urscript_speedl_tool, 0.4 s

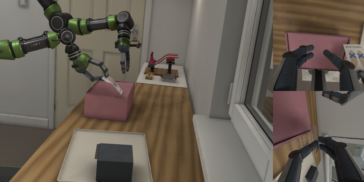R -113 346 1432, 91 42 -7, 41 -91 -3, 0, tips 0 -7 144, 12 6 146, -12 6 146. L -30 338 1573, 10 99 -1, -11 0 -99, 25, tips 0 22 146, 12 -21 147, -12 -20 146. Base. Camera 555, 2 27 96, 100 -9 0

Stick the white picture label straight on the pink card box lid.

speedl(in_tool([0.249, -0.027, -0.024, 0.01, -0.05, 0.02]), a=5) # right
rq_move(255) # right
set_thumb([0.000, 0.000, 0.000]) # right
set_index([0.000, 0.000, 0.000]) # right
set_middle([0.000, -0.003, -0.001]) # right
speedl(in_tool([0.000, -0.001, 0.000, 0.00, 0.00, 0.00]), a=5) # left
rq_move(205) # left
set_thumb([0.000, 0.000, 0.000]) # left
set_index([0.000, 0.000, 0.000]) # left
set_middle([0.000, 0.000, 0.000]) # left
set_base([0.000, 0.000, 0.000])
